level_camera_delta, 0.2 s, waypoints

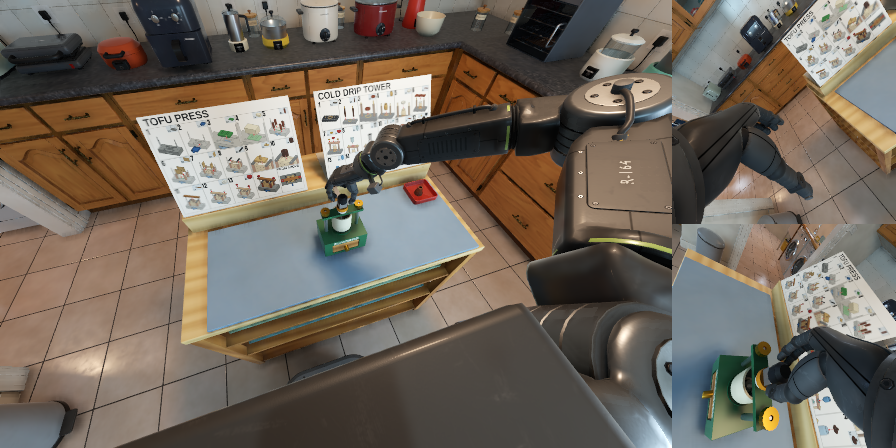R 17 463 416, 2 100 0, -94 2 33, 35, tips 13 15 105, 19 63 106, 5 63 105, -8 34 55, -18 33 49. L -546 280 45, 0 100 0, 29 0 -96, 81, tips 13 10 103, 18 -89 104, 3 -89 105, -11 -90 102, -24 -88 86. Base. Head -17 54. Camera 1466, 0 81 58, 100 0 0

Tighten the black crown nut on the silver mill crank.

R500500500499447501501t500500500m500500500r500500500l500500501 L501500500 B500500500
